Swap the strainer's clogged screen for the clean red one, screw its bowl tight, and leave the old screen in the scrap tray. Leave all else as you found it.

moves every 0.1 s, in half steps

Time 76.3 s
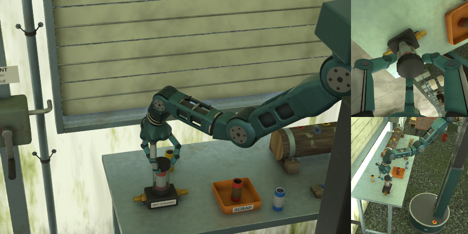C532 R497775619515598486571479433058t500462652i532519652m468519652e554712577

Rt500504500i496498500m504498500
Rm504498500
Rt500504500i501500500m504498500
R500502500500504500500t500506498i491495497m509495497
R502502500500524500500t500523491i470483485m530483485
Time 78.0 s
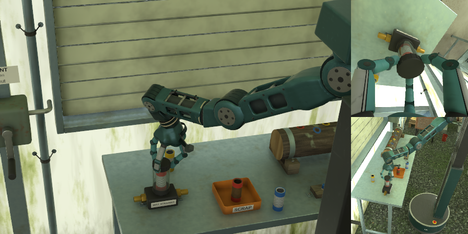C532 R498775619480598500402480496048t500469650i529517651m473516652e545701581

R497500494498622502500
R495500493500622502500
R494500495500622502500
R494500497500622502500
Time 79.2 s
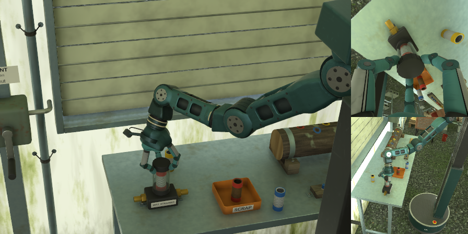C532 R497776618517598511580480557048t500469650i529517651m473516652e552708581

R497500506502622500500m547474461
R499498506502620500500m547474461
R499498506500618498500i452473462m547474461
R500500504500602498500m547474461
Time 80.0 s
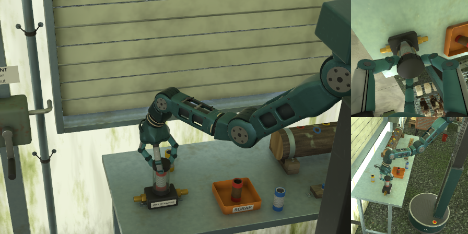C532 R497776619518598490586480453048t500469650i529517651m473516652e555713577

Rm548475461
Rt500530486i460478475m539479474
Rt500511497i485491495m515492495
R500496500t500499500i500500501m500500501
Rt500499500i501500500m499500500
R502500500t500499499i501501499m499501499
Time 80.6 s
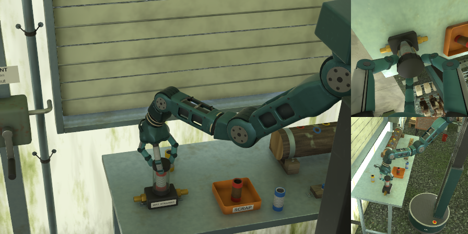C532 R496775619518598491586480453052t500466651i531518653m470517653e555713577

R502502500500496500500t500499499i501501499m499501499
R502502500500490500500t500496500i503502499m496502499
R500500498500472500500t500493501i504502500m494503500
R500500498498448498500t500495502i503502501
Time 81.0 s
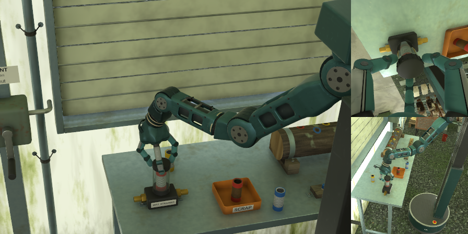C532 R497776619519598492590480461060t500463651i534519651m467519652e555713577

R500500496498418498500m497501501
R500500496500394500500t500499501
R500500496500382502500
R500500498500380500500
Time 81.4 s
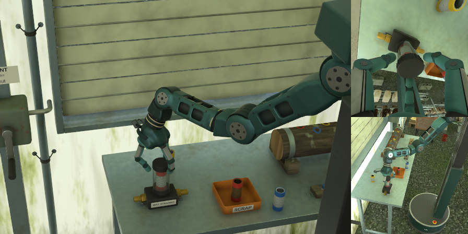C532 R497776618521598504596479516065t500460652i536521652m464521653e554711579

R502500498500378500500
R502500498500378500500
R502500498498380500500
R502498500500380500500
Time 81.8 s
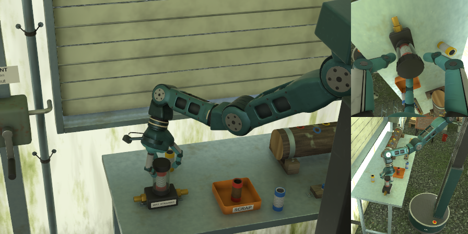C532 R497776618509598519542479588065t500459652i536521653m464521653e551706583

R504498500500380500500
R504500500500380500500
R502498500500380500500
R502500500500378498500
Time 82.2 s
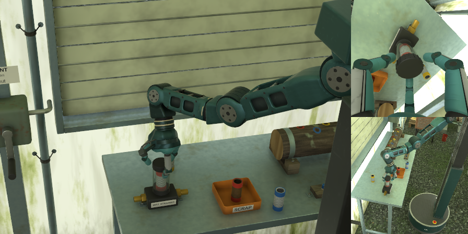C532 R497776618494598520472479594065t500459652i536521653m464521653e547701584

R502500500500378498500
R502500502500380500500
R502500502500380500500
R502500502500380500500
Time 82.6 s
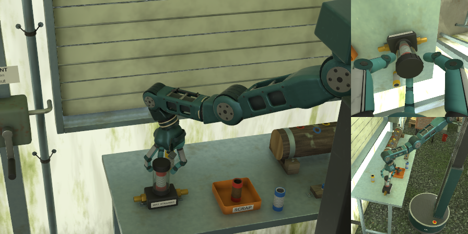C532 R497776619479598507407478531065t500459652i536521653m464521653e545699583

R500498502500378498500
R500500502500378498500
R498500502500380500500
R498500502500380500500
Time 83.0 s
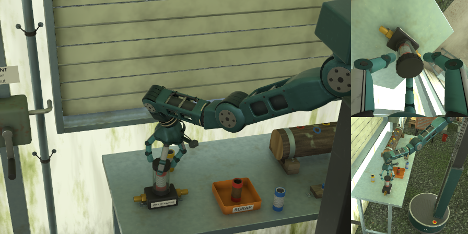C532 R497776619482598489416479451065t500459652i536521653m464521653e546704580

R498500502502380500500
R498500502502380500500
R498500500500380500500
R498500500500380500500
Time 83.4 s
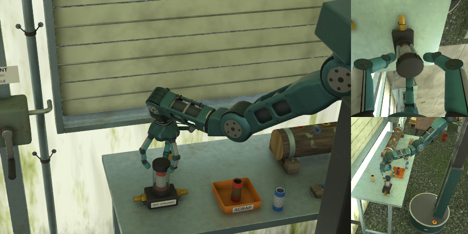C532 R497776619496598479481479404065t500459652i536521653m464521653e550709577

R498500500500378500500
R498500500502382500500
R498500500502398502500
R500500500500420502500
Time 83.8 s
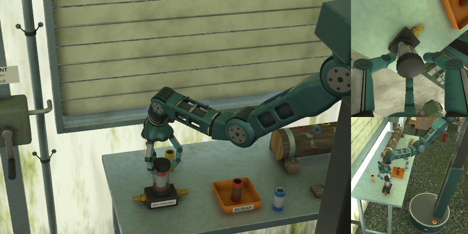C532 R497776619512598483556479420065t500459652i536521653m464521653e553712576

R500500500500454500500
hold
R500500500500498500500
hold
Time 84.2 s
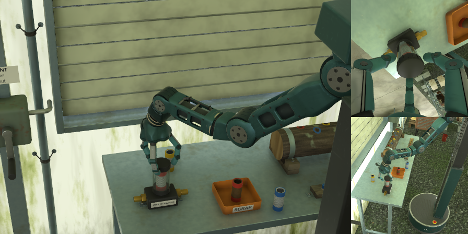C532 R497776619515598486571479433065t500459652i536521653m464521653e554712577

Rt500503500i498499500m503498500
Rt500505500i496497500m505497500
R502498500t500505500
Rt500505500i496497500m505497500
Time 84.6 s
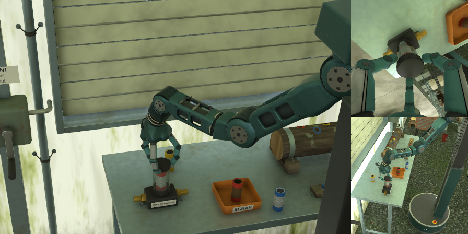C532 R497775619515598486571479433056t500464652i532518652m469518653e554713577

R502500498t500505500i496497500m505497500
R500502498t500505500i496497500m505497500
R500502500500504500500t500508498i491495497m510494497
R502502500500524500500t500524490i470483485m530483484
R504502500500550500500t500538479i455474467m545474466
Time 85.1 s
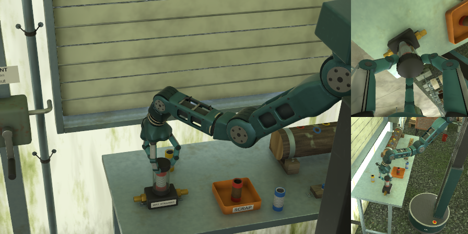C532 R497775619514598485567480428050t500467652i529517652m471517653e554713577

R504502500498582500500t500542475i452472461m549472459
R504500500498606498500
R506500499498618498500
R506500497500622500500t500540476m548473460
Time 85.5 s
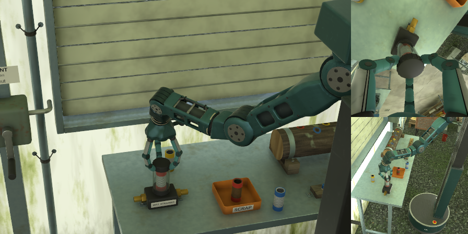C532 R497776619501598479508479402048t500469651i529517652m472516652e552711577

R504500496500622500500
R505500494498622498500
R503500494496622500500
R503500494498622500500
